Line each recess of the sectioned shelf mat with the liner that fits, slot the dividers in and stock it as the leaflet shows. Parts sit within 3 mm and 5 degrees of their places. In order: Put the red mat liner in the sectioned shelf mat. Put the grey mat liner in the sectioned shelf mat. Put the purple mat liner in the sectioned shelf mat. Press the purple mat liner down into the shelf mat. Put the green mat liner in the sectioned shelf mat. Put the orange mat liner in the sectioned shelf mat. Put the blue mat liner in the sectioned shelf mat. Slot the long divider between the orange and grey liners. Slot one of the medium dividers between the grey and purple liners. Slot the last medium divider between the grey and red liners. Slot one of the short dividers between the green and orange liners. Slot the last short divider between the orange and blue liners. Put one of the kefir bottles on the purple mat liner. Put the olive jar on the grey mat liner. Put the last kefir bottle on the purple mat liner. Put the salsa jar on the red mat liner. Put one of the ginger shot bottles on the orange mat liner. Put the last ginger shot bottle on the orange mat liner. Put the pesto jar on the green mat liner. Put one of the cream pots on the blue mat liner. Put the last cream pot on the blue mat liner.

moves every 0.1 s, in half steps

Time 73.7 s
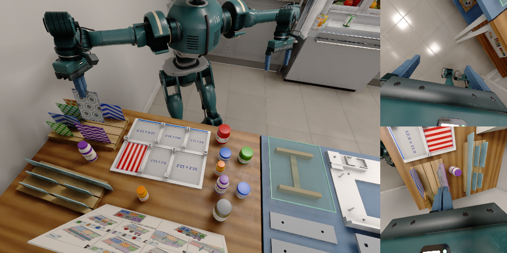C552 R414613368495597477481476405001e388601438 L610635451512596474409500458110e640602529

R591514474466500505500
R597536473466500505500
R597546475466500505500
R597550475468500505500
R597550475468500505500
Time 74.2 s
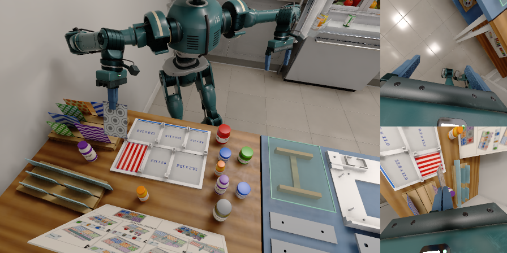C552 R439622362490586449483448416001e389602435 L610635451512596474409500458110e640602529

R595550475470500505500
R595550475470500505500
R591548476471500507500
R588548478471498507500
R578552482472498504500
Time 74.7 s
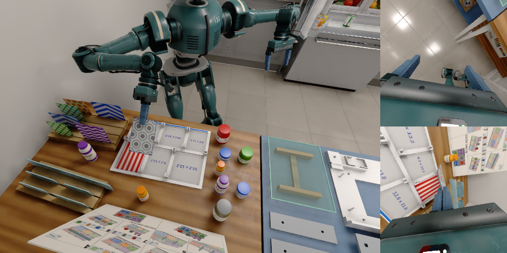C552 R463635355486568429487427433001e399611419 L610635451512596474409500458110e640602529

R566556484474500504500
R545560489478500503500
R525564492484500502500
R510560496492500501500
R502554500496500501500
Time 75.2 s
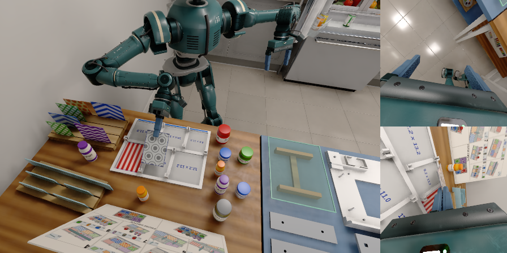C552 R471651353484557420488418444001e406621412 L610635451512596474409500458110e640602529

R500544500e500506502
R500534502
R500516500
hold
hold
hold
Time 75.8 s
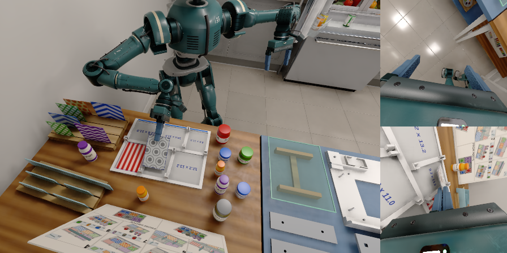C552 R471657353484557419489418444001e406622413 L610635451512596474409500458110e640602529

R505512493501500508500
R512522488502500512500
R515518490502500510500
R511508492500500502500
R502504498499500494500
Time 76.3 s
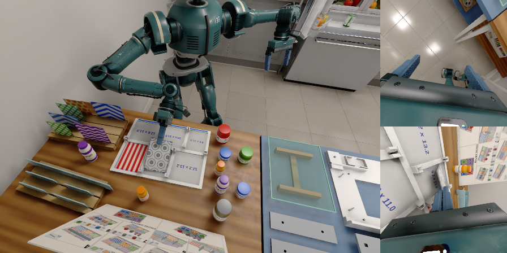C552 R473660351481557420493418443001e410625410 L610635451512596474409500458110e640602529

R493506497498500488500
R490504489
R491502481497498496500
R493500479
R495500483500500500500
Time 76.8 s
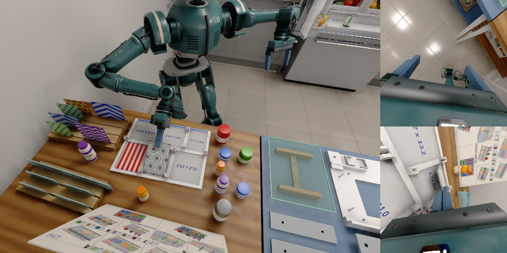C552 R472661348484556419489417445001e408624412 L610635451512596474409500458110e640602529

R498500490
hold
hold
R500500500500500500540
R500500500500500500540
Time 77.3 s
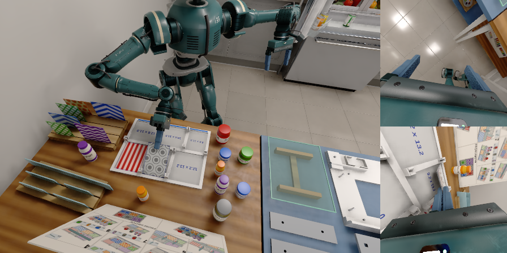C552 R471661346484557419489418445001e408624412 L610635451512596474409500458110e640602529

R500500500500500500540
R500500500500500500540
R500500500500500500540
R500500500500500500540
R500500500500500500540
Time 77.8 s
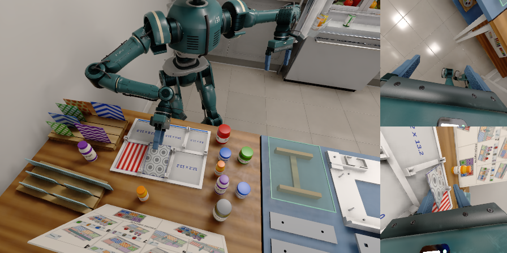C552 R471661346484557419489418444051e408624412 L610635451512596474409500458110e640602529

R500500500500500500540
R500500500500500500540
R500500500500500500540
R500500500500500500537
hold
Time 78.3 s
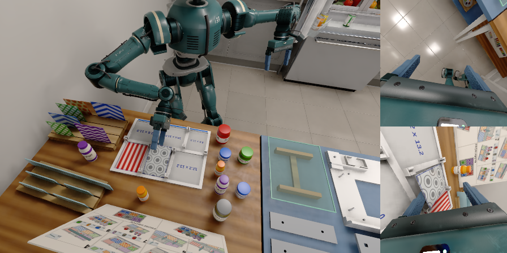C552 R471661346484557419489418444091e408624412 L610635451512596474409500458110e640602529

hold
hold
hold
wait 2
R499500494
hold
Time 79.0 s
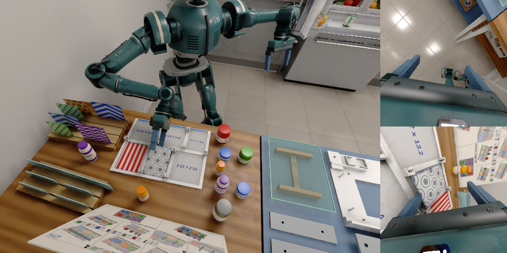C552 R471661346484557419489418444110e408624412 L610635451512596474409500458110e640602529

R503502508
R506502523
R506502527e500492498
R501502522e500488498
R502498516
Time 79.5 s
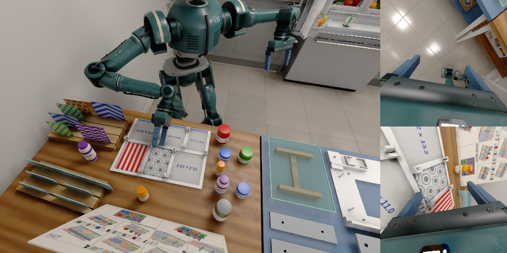C552 R472662351484557419489418445110e408623411 L610635451512596474409500458110e640602529

R502496516
hold
R501498504
hold
hold
R500476500
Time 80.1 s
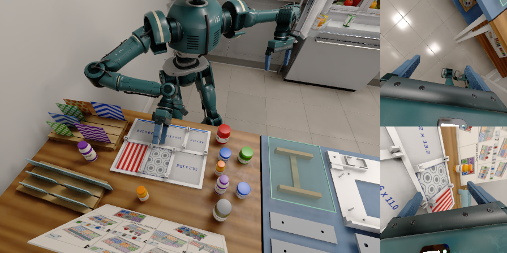C552 R472661352484557419489418444110e408623412 L610635451512596474409500458110e640602529

R500454500
R492448501506500499500
R480456503514500498500
R454462503522500497500
R430468507529500493460
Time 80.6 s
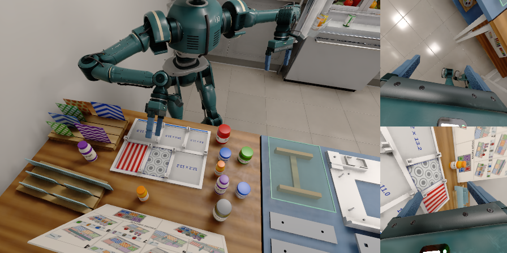C552 R466649353485566426488425435110e404616414 L610636451512596474409500458110e640602529

R410472510535500492460
R401472512537500492460
R399470514539500492460
R397470514539500492460
R397470514539498492460
